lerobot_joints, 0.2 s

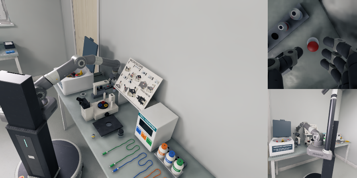R joints 35 62 -9 50 -10 78 18, 656 -459 853, 7 1 -100, 11 -99 0, 44, tips 0 -34 176, 30 32 178, 0 33 178, -30 32 178. Torso joints 700. Base. Camera -810 -751 1844, 83 4 -56, 13 -98 12
{"j1.pos": 34.7, "j2.pos": 61.5, "j3.pos": -9.3, "j4.pos": 50.3, "j5.pos": -9.8, "j6.pos": 78.0, "j7.pos": 18.0, "grip.pos": 29, "thumb_x.pos": 0.0, "thumb_y.pos": -34.4, "thumb_z.pos": 175.7, "index_x.pos": 30.3, "index_y.pos": 32.4, "index_z.pos": 178.1, "middle_x.pos": 0.0, "middle_y.pos": 32.5, "middle_z.pos": 178.2, "ring_x.pos": -30.3, "ring_y.pos": 32.3, "ring_z.pos": 177.9, "t1.pos": 700.3, "forward.pos": 0.0, "left.pos": 0.0, "turn_left.pos": 0.0}

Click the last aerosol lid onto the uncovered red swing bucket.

{"j1.pos": 34.8, "j2.pos": 62.4, "j3.pos": -9.1, "j4.pos": 50.7, "j5.pos": -9.3, "j6.pos": 76.4, "j7.pos": 18.4, "grip.pos": 28, "thumb_x.pos": 0.0, "thumb_y.pos": -33.8, "thumb_z.pos": 175.6, "index_x.pos": 30.3, "index_y.pos": 31.8, "index_z.pos": 178.0, "middle_x.pos": 0.0, "middle_y.pos": 31.8, "middle_z.pos": 177.8, "ring_x.pos": -30.3, "ring_y.pos": 31.7, "ring_z.pos": 177.8, "t1.pos": 700.3, "forward.pos": 0.0, "left.pos": 0.0, "turn_left.pos": 0.0}
